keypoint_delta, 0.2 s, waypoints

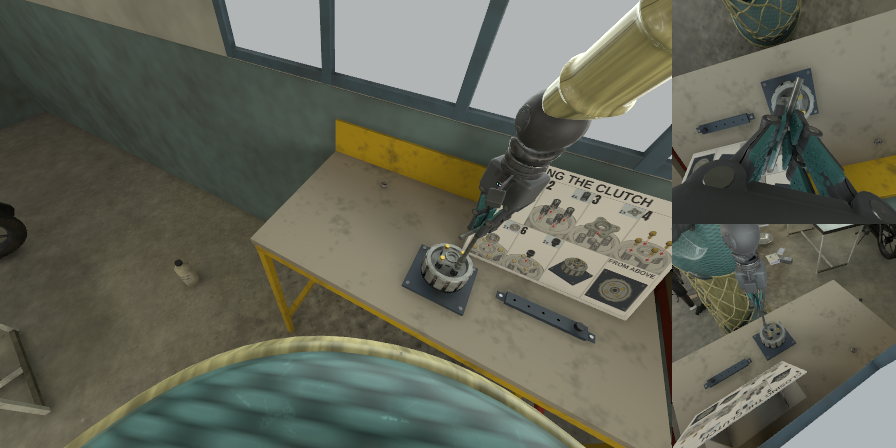R 301 449 368, -1 100 0, -46 0 89, 8. Base. Camera 728, 0 77 63, 100 0 0

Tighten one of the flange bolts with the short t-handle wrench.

R500499500486500503511501493 B500500500
